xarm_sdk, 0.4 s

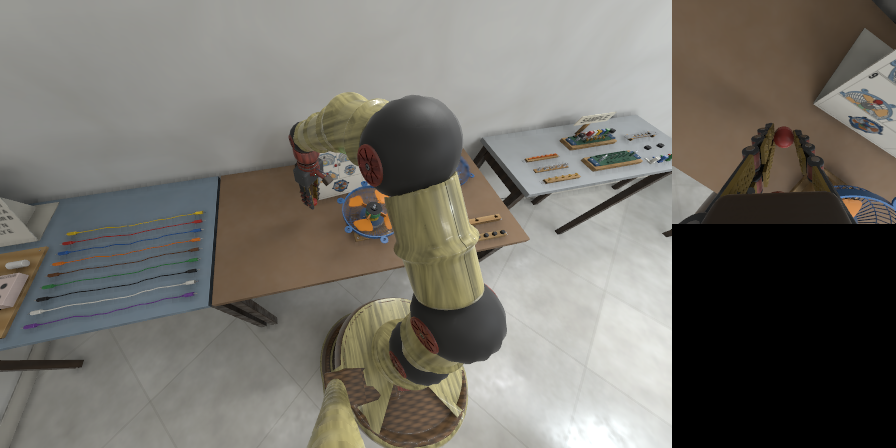R 564 193 116, 1 1 -100, 69 -72 0, 30. Base. Camera 44 184 791, 51 -8 -86, -15 -99 0
arm.set_servo_cartesian([564.3, 193.2, 115.5, -179.9, -0.9, 44.0])
arm.set_gripper_position(191)
base.move(0.0, 0.0, 0.0)

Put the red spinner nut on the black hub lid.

arm.set_servo_cartesian([544.1, 135.7, 174.7, -180.2, -0.3, 88.5])
arm.set_gripper_position(0)
